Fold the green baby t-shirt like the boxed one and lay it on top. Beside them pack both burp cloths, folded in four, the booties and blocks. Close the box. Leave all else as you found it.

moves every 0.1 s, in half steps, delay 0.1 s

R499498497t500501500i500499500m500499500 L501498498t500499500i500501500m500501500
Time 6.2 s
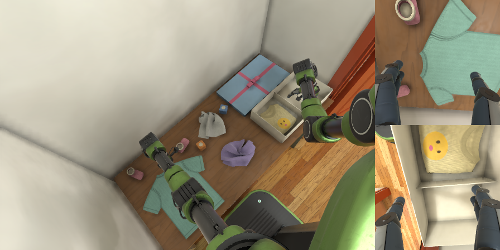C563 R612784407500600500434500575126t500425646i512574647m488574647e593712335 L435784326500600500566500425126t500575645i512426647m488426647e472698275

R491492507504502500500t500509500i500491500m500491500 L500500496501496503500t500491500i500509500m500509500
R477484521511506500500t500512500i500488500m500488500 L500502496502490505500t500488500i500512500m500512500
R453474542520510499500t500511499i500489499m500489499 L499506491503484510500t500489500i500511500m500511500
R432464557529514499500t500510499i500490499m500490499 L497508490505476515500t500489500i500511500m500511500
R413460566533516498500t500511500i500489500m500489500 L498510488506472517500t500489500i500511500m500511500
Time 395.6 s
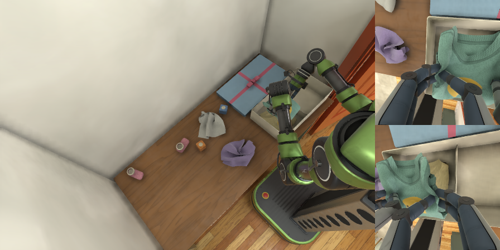C563 R594776411484598486573521565000t500488644i512504647m488504646e654730353 L572776392488599488574517565000t500510644i512497646m488497647e568728301

R501524498 L501524496
L501510498
hold
hold
hold
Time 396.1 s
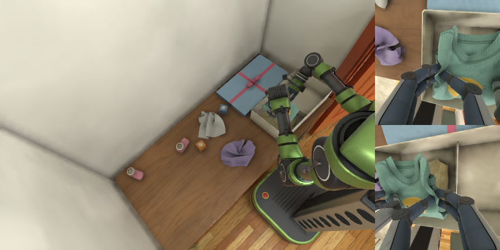C563 R594782411485598486573521565000t500488644i512504647m488504646e654730353 L572782392488599489574517565000t500510644i512497646m488497647e569728300

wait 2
R501504496 L501502498
R501508496 L501508498
R501512496 L501512498
R501512498 L501512498
R501512498 L501512496
R501514498 L501514496
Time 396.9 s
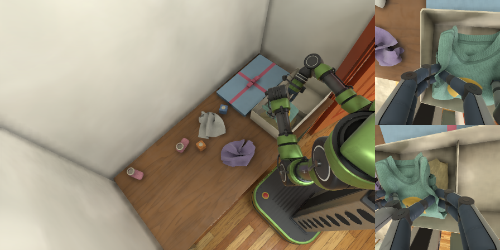C563 R594784411485598486573521565000t500488644i512504647m488504646e654730353 L572784392488599489574517565000t500510644i512497646m488497647e569728300

R501514498 L501514496
R501512498 L501514498
R501512498 L501512498
R501512498 L501512498
R501514498 L501514496
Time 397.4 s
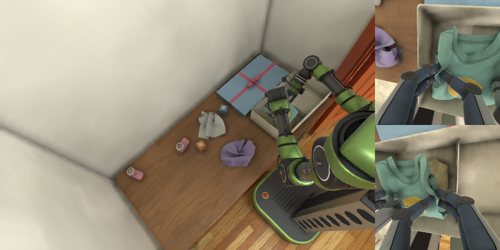C563 R594787411485598486573521565000t500488644i512504647m488504646e654730353 L572787392488599489574517565000t500510644i512497646m488497647e569728300

R501512498 L501514496
R501512496 L501514498
R501512496 L501512498
R501514496 L501512498
R501512498 L501512498
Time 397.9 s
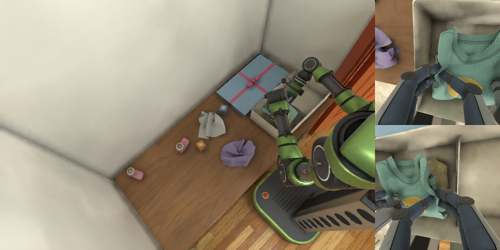C563 R594790411485598486573521565000t500488644i512504647m488504646e654730353 L573790392488599489574517565000t500510644i512497646m488497647e569728300

R501512498 L501514498
R501512498 L501514498
R501514498 L501514496
R501512498 L501512496
R501512498 L501512496
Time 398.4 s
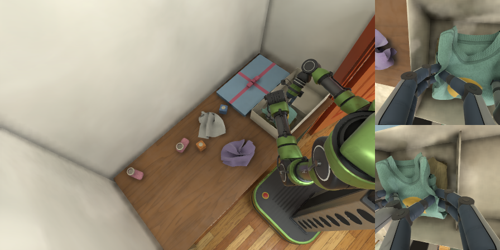C563 R594793411485598486573521565000t500488644i512504647m488504646e653730354 L573793392488599489574517565000t500510644i512497646m488497647e569728300

R501512498 L501512498
R501514498 L499514497
R501512498 L499514497
R503512499 L499514497
R503512497 L501512498
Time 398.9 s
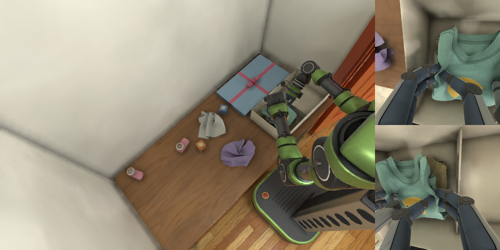C563 R594796411485598486573521565000t500488644i512504647m488504646e653730354 L573796392488599489574517565000t500510644i512497646m488497647e569728301

R501514496 L501512498
R501514498 L501514496
R501510498 L501510496
L501506498
hold
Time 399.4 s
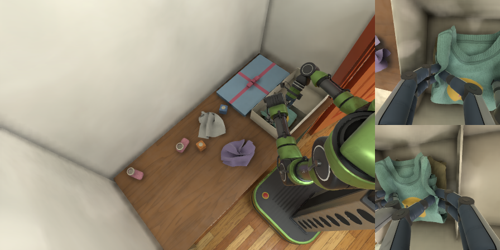C563 R595799411485598486573521565000t500488644i512504647m488504646e653730354 L573799392488599489574517565000t500510644i512497646m488497647e569728301

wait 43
Rt500520490
Rt500515493i500489493m500489493 Lt500486493i500510494m500511493
Rt500503498i500503498m500503498 L501498498t500498499i500496499m500497498
Rt500494501i500513500m500513500 Lt500508502i500486501m500486500
Rt500491502i500514501m500514501 Lt500511502i500484501m500485500
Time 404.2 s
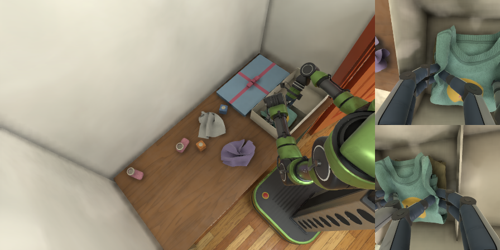C563 R595799411485598486573521565002t500488643i512507646m488507646e653730354 L573800392488599489574517565000t500510644i512494646m488493646e569728301

Rt500490502i500513501m500512501 Lt500512502i500487501m500487501
Rt500496501 Lt500505500i500493500m500493500
Ri500508501m500509501 Lt500501500i500494500m500494501
Ri500509501 Lt500499500m500494501
R502498501m500510502 Li500494501
Ri500510502m500511502 L498498495m500494501
Ri500511502 Li500493501m500494501
